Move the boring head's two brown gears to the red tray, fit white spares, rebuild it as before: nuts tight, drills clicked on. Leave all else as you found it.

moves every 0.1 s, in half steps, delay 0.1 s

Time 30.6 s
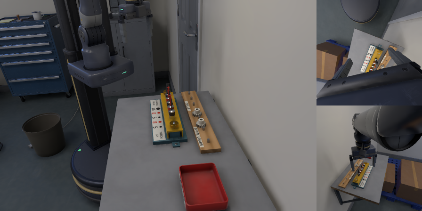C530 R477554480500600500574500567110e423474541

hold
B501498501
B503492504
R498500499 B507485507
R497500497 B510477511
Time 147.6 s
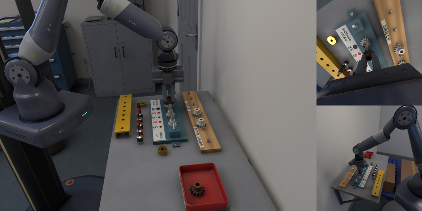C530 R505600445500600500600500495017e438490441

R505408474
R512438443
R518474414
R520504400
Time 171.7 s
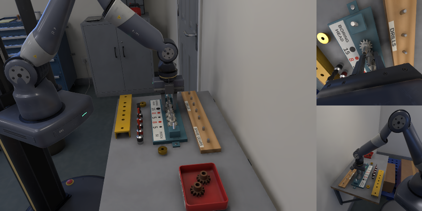C530 R504615446500600500600500506034e446496442

hold
R496480499
R496454499
R490430499
R480418498500500500534
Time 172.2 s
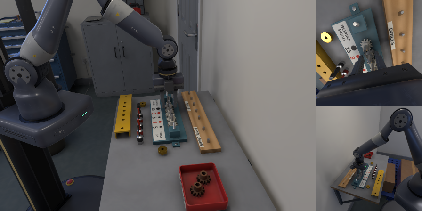C530 R504609446500600500600500506034e441492441

R451430498
R423456499
R407484498500498500500
R399502498
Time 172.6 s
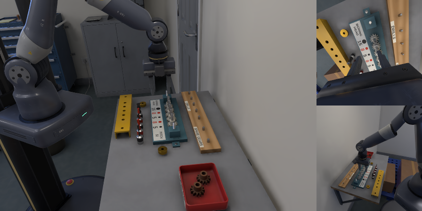C530 R492597446500600500600500507057e426482441

R396512499
R401516499
R407530498502498501500
R415546499
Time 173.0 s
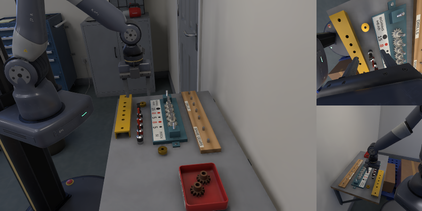C530 R470600446501600500600499507068e415477440

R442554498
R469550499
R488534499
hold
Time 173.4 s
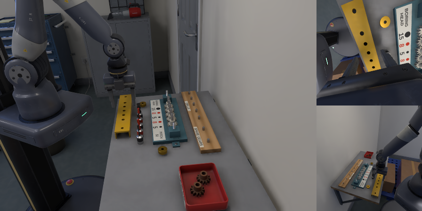C530 R460611446500600500600500508068e419479441

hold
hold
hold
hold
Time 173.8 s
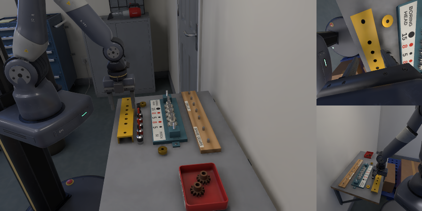C530 R460611446500600500600500508068e419479441

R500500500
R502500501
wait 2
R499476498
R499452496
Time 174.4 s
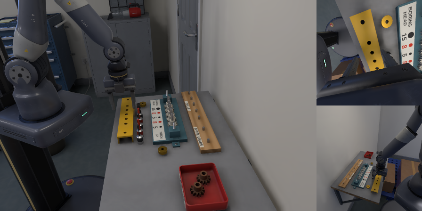C530 R460611446500600500600500508068e418478441

R504436487
R509434477
R513458470
R514490466
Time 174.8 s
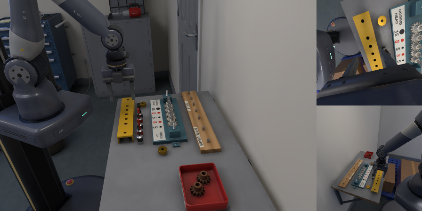C530 R462598442501600500600499508068e407475439

R509532477
R503562490
R501566498
R498500499
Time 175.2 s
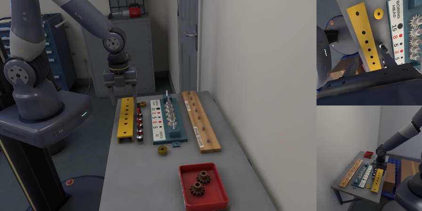C530 R463603439500600500600500508068e413477438

hold
hold
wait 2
R500500500
R498490499
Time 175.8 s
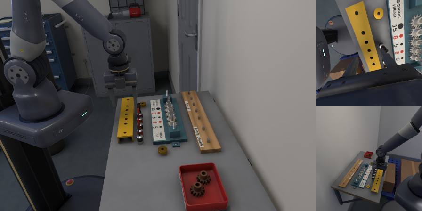C530 R463604439501600500600499508068e413477438

R498478501499500502500
R496474520
R495484538
R496516534
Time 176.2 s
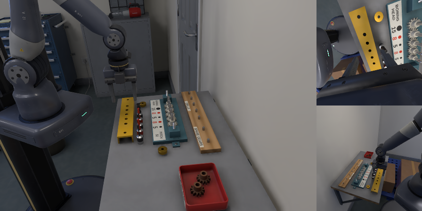C530 R463600443500600500600500508068e410476439

R498546522
R499558510
R497552503
R496530499
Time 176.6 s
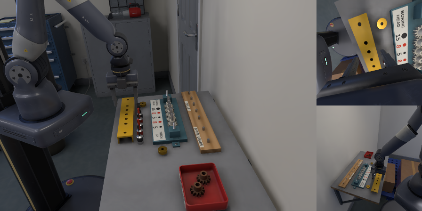C530 R463610446500600500600500508068e420479441

hold
R499500498
hold
R500502500
R500516500
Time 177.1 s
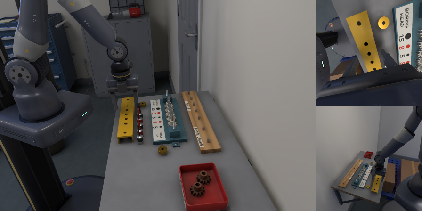C530 R463612446500600500600500508068e421480441

R501530498500498500500
R499536498
R498534499
R498522499
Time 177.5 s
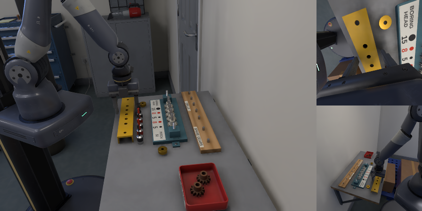C530 R463618446500600500600500509068e429484442

R498510499
hold
hold
R499498498500500500460
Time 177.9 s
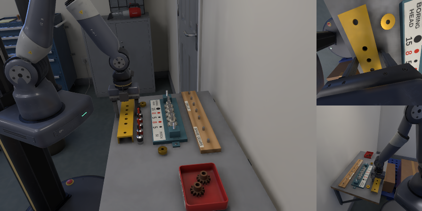C530 R463621446500600500600500509068e430484442

R499498498500500500460
R498500499500500500460
R498500499500500500460
R498500499500500500490
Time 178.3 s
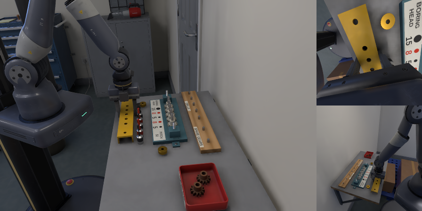C530 R463621446500600500600500509052e430484442

R498500499500500500490
R498494499502500501490
R498472499
R501442498500500500500
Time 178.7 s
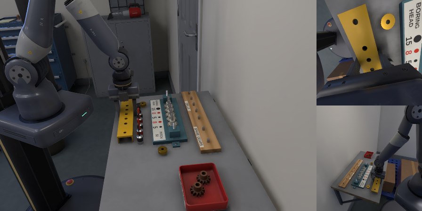C530 R463619446499600501600501509052e428483442

R501412498
R502396499
R519400499
R540420497
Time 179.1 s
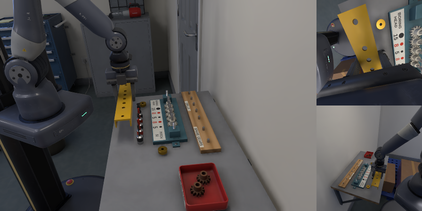C530 R464598446500600501600500509052e410476440

R574452496
R599476497
R609492498
R609496496
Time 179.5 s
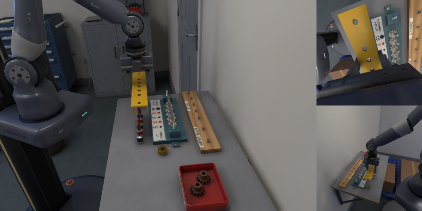C530 R484592446499600501600501509052e420479440

R605504495
R595518496
R561546499
R530568498
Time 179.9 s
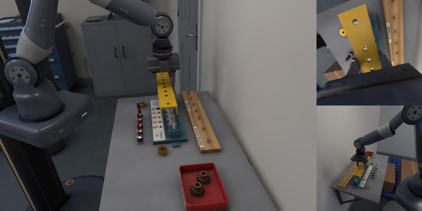C530 R503597445499600501600501509052e436488441

R509566498
R498548499
R496522501
R496506499
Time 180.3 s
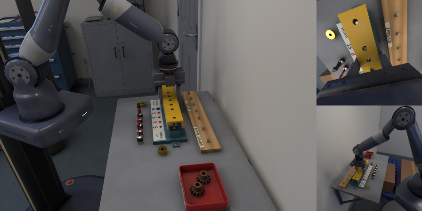C530 R505608445499600501600500509052e442493441

hold
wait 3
R496494499
R496494499498502499500
hold
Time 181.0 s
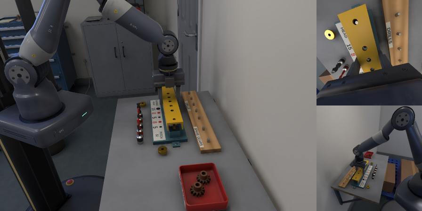C530 R505608445500600501600500509052e442493441

hold
hold
R496498499
R498500499500498500500
R498502499
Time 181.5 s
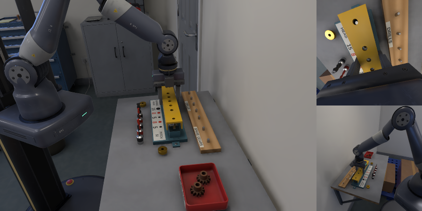C530 R504608445500600500600500508052e442493441

R499504498
R497506497
R498506499
R498506499
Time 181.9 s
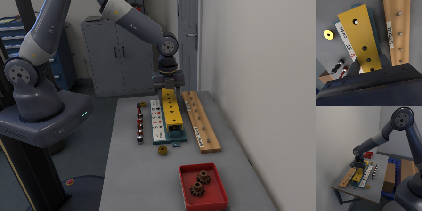C530 R504610445499600500600500509052e443494441

R498506499
R496506499
R496506499
R498506499
